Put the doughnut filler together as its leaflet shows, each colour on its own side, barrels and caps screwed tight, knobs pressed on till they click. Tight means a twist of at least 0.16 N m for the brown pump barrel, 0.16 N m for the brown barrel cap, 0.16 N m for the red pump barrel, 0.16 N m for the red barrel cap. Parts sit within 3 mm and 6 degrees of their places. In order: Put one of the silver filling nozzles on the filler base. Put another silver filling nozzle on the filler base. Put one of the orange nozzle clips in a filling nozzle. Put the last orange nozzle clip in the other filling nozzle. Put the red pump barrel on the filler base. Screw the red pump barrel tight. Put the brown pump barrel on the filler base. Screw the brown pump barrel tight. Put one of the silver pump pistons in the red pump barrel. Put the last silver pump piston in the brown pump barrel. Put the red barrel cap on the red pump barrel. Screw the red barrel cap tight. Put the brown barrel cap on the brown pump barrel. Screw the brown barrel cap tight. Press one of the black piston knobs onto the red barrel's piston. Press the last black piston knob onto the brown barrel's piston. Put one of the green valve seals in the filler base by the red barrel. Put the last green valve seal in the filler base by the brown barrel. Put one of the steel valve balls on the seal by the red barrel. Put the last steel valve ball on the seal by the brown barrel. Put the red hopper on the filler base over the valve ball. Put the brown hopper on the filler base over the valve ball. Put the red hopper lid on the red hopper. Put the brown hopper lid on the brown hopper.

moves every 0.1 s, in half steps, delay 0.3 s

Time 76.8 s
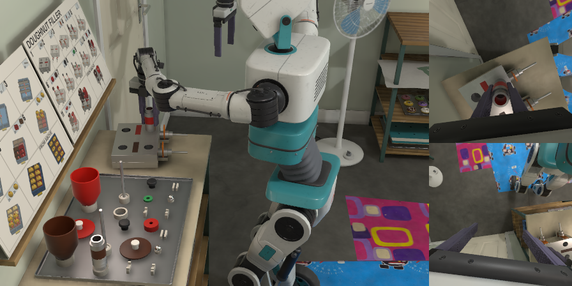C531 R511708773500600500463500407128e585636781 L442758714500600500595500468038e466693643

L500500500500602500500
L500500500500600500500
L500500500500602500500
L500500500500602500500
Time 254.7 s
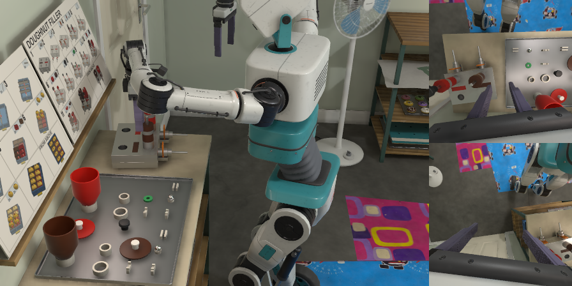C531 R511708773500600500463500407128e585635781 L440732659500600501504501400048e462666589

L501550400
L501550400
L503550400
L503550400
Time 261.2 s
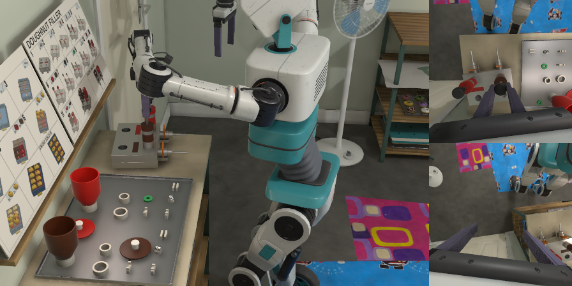C531 R511708773500600500463500407128e585635781 L443731683500600500505500400032e460664610

L500512500
L500510500
L500508500
hold
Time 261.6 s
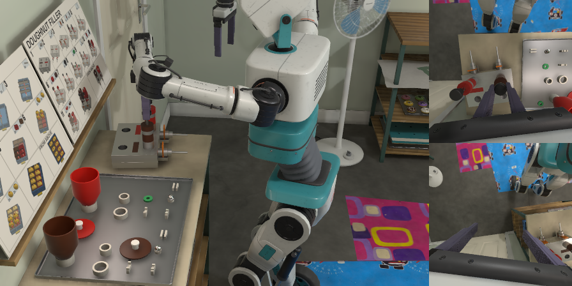C531 R511708773500600500463500407128e585635781 L443733683500600500505500400032e460666610

hold
L500504500
L500504500500500500516
hold
L500502500
L500500500
hold
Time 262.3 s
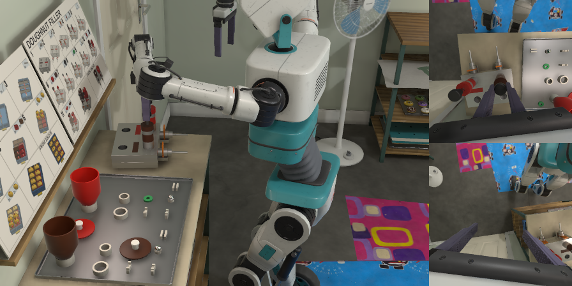C531 R511708773500600500463500407128e585635781 L443734683500600500505500400032e460666610

L500498500
hold
hold
L498494500500500500494
L500472496
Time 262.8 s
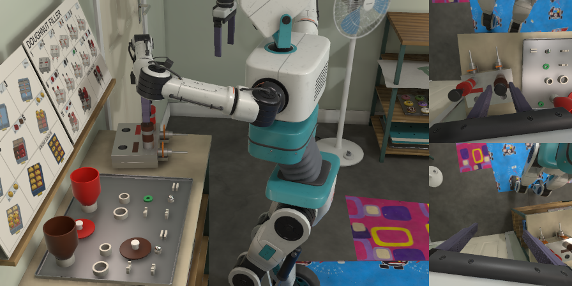C531 R511708773500600500463500407128e585635781 L443734683500600500505500400048e460666610

L501448486
L503446450500500504500e511470449
L504466412499500506500e514476411
L503512402499500506500
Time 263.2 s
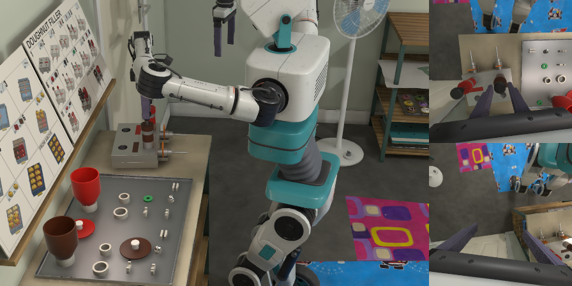C531 R511708773500600500463500407128e585635781 L443730682500600500505500400042e460665609

L502558412499500506500
L503586422499500506500
L505596428499500506500
L502596432499500506500
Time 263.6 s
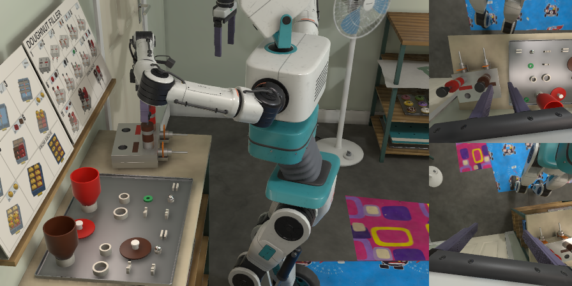C531 R511708773500600500463500407128e585635781 L444727664495600500504501400042e463662593

L502596434497500506500e519534442
L502596432497500506500
L502594432499500508500
L505586426499500506500
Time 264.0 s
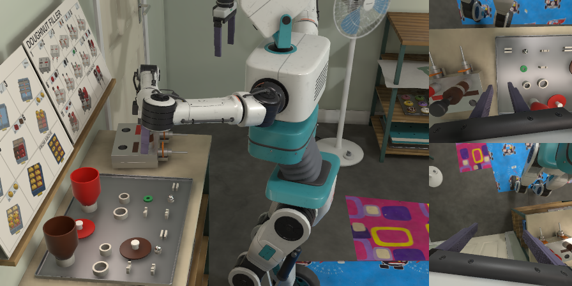C531 R511708773500600500463500407128e585635781 L444749648490599500504501400042e466672577

L505572422499500506500
L502548436499500506500
L502526454
L502512476
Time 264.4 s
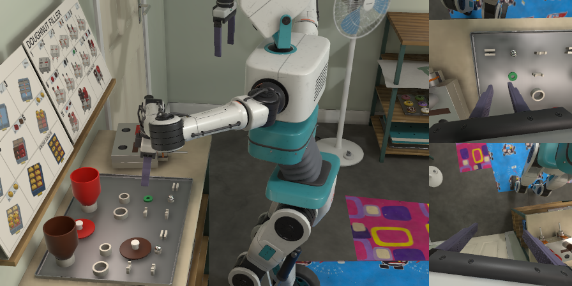C531 R511708773500600500463500407128e585636781 L445769632485599499504500400042e472680564

L499502492
hold
hold
L500510500
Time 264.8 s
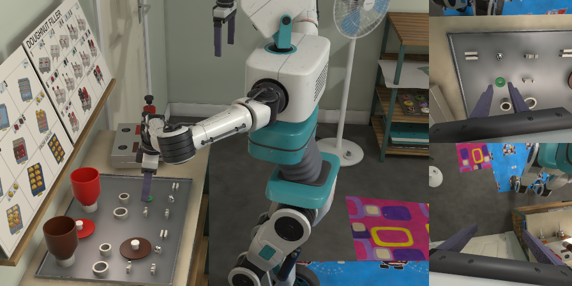C531 R511708773500600500463500407128e585636781 L446774624483599500504500400042e478684556

L500520500500500500460
L500516500500500500460
L502506500500500500460
hold
L500500500500500500461
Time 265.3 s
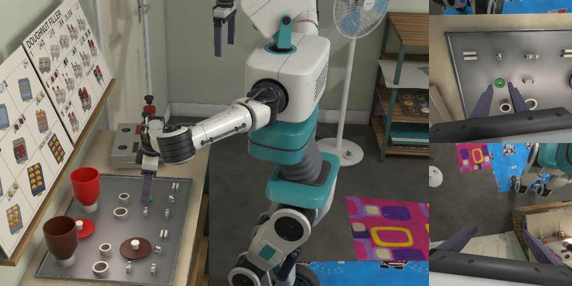C531 R511708773500600500463500407128e585636781 L446776624483599499504500400042e478685557

hold
hold
hold
L497470508e500482502
